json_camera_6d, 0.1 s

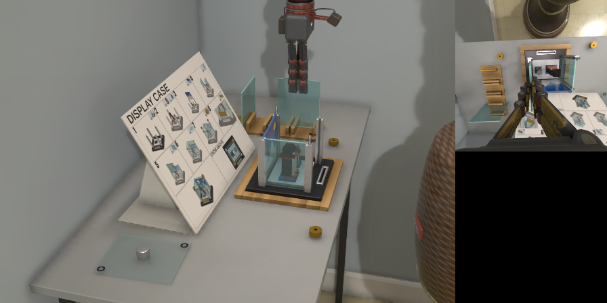R 171 -160 1503, 4 88 47, -30 46 -84, 3. Base. Camera 794, -3 -88 -47
{"arm": {"position": [0.171, -0.160, 1.503], "rotation": [0.953, 0.112, -0.282, -0.301, 0.457, -0.837], "gripper": 0.003}, "base": [0.000, 0.000, 0.000]}

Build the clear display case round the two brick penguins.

{"arm": {"position": [0.172, -0.132, 1.518], "rotation": [0.953, 0.114, -0.281, -0.301, 0.457, -0.837], "gripper": 0.000}, "base": [0.000, 0.000, 0.000]}
